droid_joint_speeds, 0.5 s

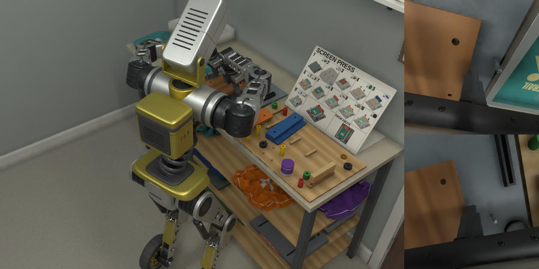R joints 81 -14 -96 48 -109 82 84, 527 88 859, 24 -12 -96, -33 -94 4, 0. L joints 69 41 -74 75 -109 73 15, 580 247 854, 25 -9 -96, 31 95 0, 0. Torso joints 395. Base. Camera -884 -782 2051, 59 45 -66, 60 -80 -1

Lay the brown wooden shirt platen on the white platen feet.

[-0.03, -0.02, -0.02, -0.04, -0.01, -0.03, -0.01, 1.00, -0.03, -0.01, -0.01, -0.02, -0.01, -0.03, -0.01, 1.00, 0.000, 0.000, 0.000, 0.000]
